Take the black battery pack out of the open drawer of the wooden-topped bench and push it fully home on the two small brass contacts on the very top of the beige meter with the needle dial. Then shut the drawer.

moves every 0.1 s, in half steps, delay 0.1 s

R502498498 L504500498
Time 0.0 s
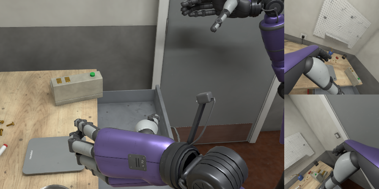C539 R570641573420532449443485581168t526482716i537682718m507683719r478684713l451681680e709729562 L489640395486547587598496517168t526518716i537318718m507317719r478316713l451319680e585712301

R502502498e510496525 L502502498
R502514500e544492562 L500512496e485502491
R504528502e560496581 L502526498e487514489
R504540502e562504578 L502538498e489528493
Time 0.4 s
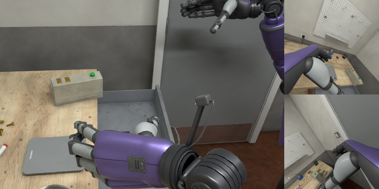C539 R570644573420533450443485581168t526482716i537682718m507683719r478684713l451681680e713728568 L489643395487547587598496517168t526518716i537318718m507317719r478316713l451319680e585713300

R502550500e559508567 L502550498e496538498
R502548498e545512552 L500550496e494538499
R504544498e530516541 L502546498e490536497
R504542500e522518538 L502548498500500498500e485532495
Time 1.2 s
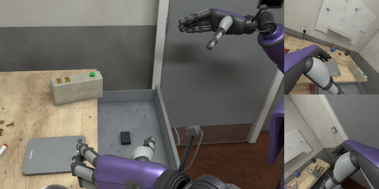C539 R570666573420532450443485581168t526481716i537682718m507683719r478684713l451681680e734736591 L488666396487548587598495517168t526519716i537318718m507317719r478316713l451319680e588733300

R504538498e509516533 L500548498500500498500e483530494
R504536498e507514535 L500548500498502498500e481530494
R502524500e500510538 L500536500e473522491
R502512500e500496538 L502518498500500498500e471510491
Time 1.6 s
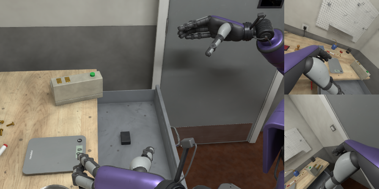C539 R570673573420532450443485581168t526481716i537682718m507683719r478684713l451681680e737739596 L488676396488549587598494517168t526519716i537318718m507317719r478316713l451319680e588740299

Re500486526
hold
L502500498498500500500
hold
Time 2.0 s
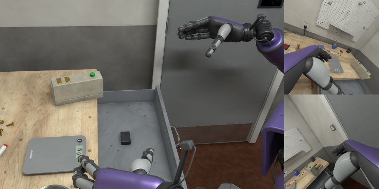C539 R570674573420532450443485581168t526481716i537682718m507683719r478684713l451681680e738738601 L488677396488549586598493517168t526519716i537318718m507317719r478316713l451319680e586742298

hold
R504498498m500498500
Ri497500500m500474499r500486502l500497501
Ri493500500m500430477r500435492l503465511
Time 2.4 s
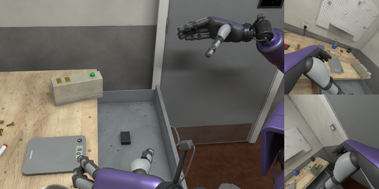C539 R570674573420532449443485581168t526482716i536682718m507674719r478680713l451679681e738738601 L487677396488549586598493517168t526519716i537318718m507317719r478316713l451319680e586742298

Ri491500499m502409438r503394446l509412496
Rm504432420r504415412l512397448
Rm503471443r503465422l507438419
Ri499500500l502483440
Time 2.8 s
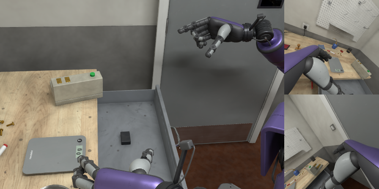C539 R570674573420532449443485581123t526481716i527682717m510579643r482570638l462570649e738738602 L487677396488549586598493517168t526519716i537318718m507317719r478316713l451319680e586742298

Rm500499493r501500490l501500479
Rr501500496l501500496
Rm500500499l501500497
Rl501500497
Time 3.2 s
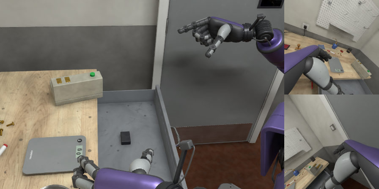C539 R570674573420532449443485581122t526481716i527682717m510576630r483570617l462567609e738738601 L487677396488549586598493517168t526519716i537318718m507317719r478316713l451319680e586742298

Rl501501497
hold
Rl500501498
hold
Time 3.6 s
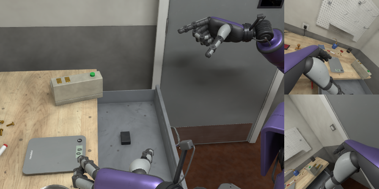C539 R570674573420532449443485581122t526481716i527682717m511576630r483570615l463568605e738738601 L487677396488549586598493517168t526519716i537318718m507317719r478316713l451319680e586742298

hold
hold
hold
hold
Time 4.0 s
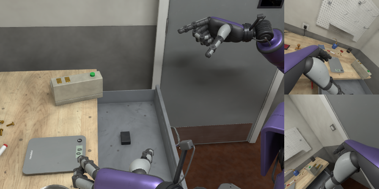C539 R570674573420532449443485581122t526481716i527682717m511576630r483570615l463568605e738738601 L487677396488549586598493517168t526519716i537318718m507317719r478316713l451319680e586742298

hold
hold
hold
hold
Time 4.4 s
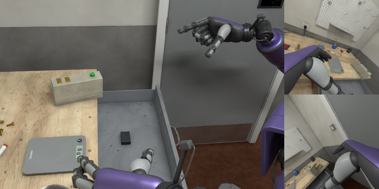C539 R570674573420532449443485581122t526481716i527682717m511576630r483570615l463568605e738738601 L487677396488549586598493517168t526519716i537318718m507317719r478316713l451319680e586742298

hold
hold
hold
hold
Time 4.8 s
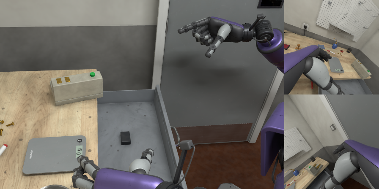C539 R570674573420532449443485581122t526481716i527682717m511576630r483570615l463568605e738738601 L487677396488549586598493517168t526519716i537318718m507317719r478316713l451319680e586742298

hold
hold
hold
hold
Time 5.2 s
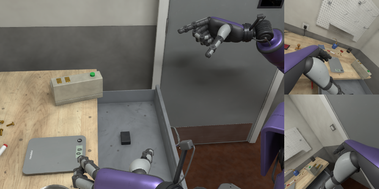C539 R570674573420532449443485581122t526481716i527682717m511576630r483570615l463568605e738738601 L487677396488549586598493517168t526519716i537318718m507317719r478316713l451319680e586742298

R497498494494496501500t500505501i500488502
R495498488488492501500t500512502i500482502
R491498485482488502500t500513501i500485501
R490498481476484500500t500512500i500488500
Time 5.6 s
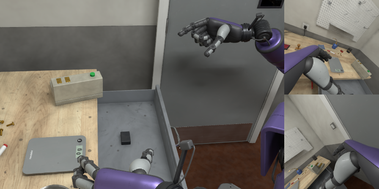C539 R569674571422529444440490579104t527491718i527666720m511576630r483570615l463568605e738738601 L487677396488549586598493517168t526519716i537318718m507317719r478316713l451319680e586742298

R488498479470482501500t500510500i500488500
R488496477468482501500t499511500i499488500
R488496477468484501500t499512500i499488500
R486496477470484501500t500511500i500488500
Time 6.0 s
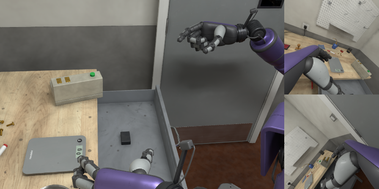C539 R566673566431514429429507570082t526506718i526651720m511576630r483570615l463568605e737738602 L487677396488549586598493517168t526519716i537318718m507317719r478316713l451319680e586742298

R486496477468484499500t500510500i500489500
R488494479468484499500t500510500i500495500
R490496481468486499500t500510500i500495500
R488494481468486497500t500510500i500496500
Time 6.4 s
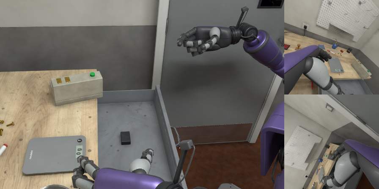C539 R564671560442495419420523556062t526519718i526639720m511576630r483570615l463568605e733740600 L487677396488549586598493517168t526519716i537318718m507317719r478316713l451319680e586742298

R488496481468486497500t500502500i500495500m500500499e460522476
R488494481468486497500t501518498i502479497m500500496r500501496l501501496
R488494481468486497500t500501500i500498500m500501500r499500500l501500500
R488494483467488495500t500501500i499506500m500500502r500500502
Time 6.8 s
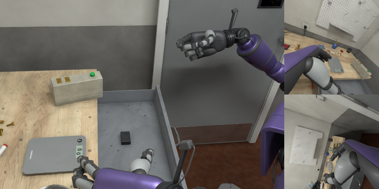C539 R561668556452475416415537538040t527534717i527623718m511576627r483571613l463569602e728744595 L487677396488549586598493517168t526519716i537318718m507317719r478316713l451319680e586742298

R489496485469488495500t500495501
R489494485469488495500t500499500
R487494487467488493500
R489494487467486493500
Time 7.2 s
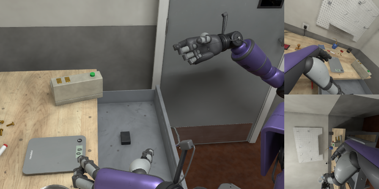C539 R558666553459455421414548518050t526529718i526634719m511576630r483570616l463568605e722749589 L487677396488549586598493517168t526519716i537318718m507317719r478316713l451319680e586742298

R489494487467488493500
R487494489469488493500
R487496489469488493500
R487496491469488493500
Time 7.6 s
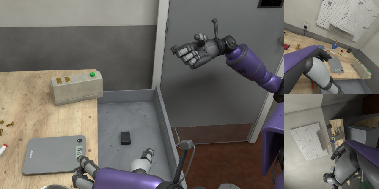C539 R556664552464438430416554495050t526529718i526634719m511576630r483570616l463568605e716753583 L487677396488549586598493517168t526519716i537318718m507317719r478316713l451319680e586742298

R487496491467490491500
R487494491467490491500
R485496491469490489500
R483498494469488489500
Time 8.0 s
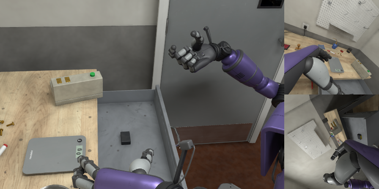C539 R552662551465424445421555473050t526529718i526634719m511576630r483570616l463568605e712757576 L487677396488549586598493517168t526519716i537318718m507317719r478316713l451319680e586742298

R485498495469488489500
R485498493469490489500e471512467
R483500494469490489500e473512466
R484502496469490489500
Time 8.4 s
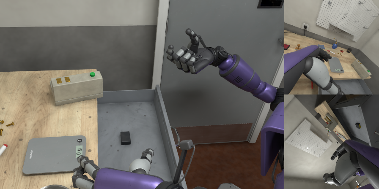C539 R548662551462415463429553453050t526529718i526634719m511576630r483570616l463568605e709760569 L487677396488549586598493517168t526519716i537318718m507317719r478316713l451319680e586742298

R484502496469490487500
R484500496469490487500
R483502494469490487500
R482504496469492487500
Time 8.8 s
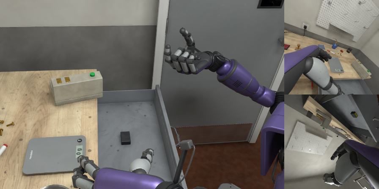C539 R543662552456412481439544435050t526529718i526634719m511576630r483570616l463568605e706762564 L487677396488549586598493517168t526519716i537318718m507317719r478316713l451319680e586742298

R482506498470492485500
R484506496470490485500
R482506496470490485500
R482508496470490485500
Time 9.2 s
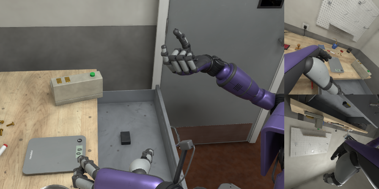C539 R538664552447415500448533421050t526529718i526634719m511576630r483570616l463568605e706763561 L487677396488549586598493517168t526519716i537318718m507317719r478316713l451319680e586742298

R482508496470490485500
R482510496470492485500
R480510496470492483500
R480512496470490483500
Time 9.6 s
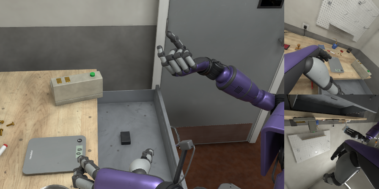C539 R532667553437424516457517411050t526529718i526634719m511576630r483570616l463568605e705763561 L487677396488549586598493517168t526519716i537318718m507317719r478316713l451319680e586742298

R482514496470490483500
R482514496474492484500
R490508497485494489500
hold
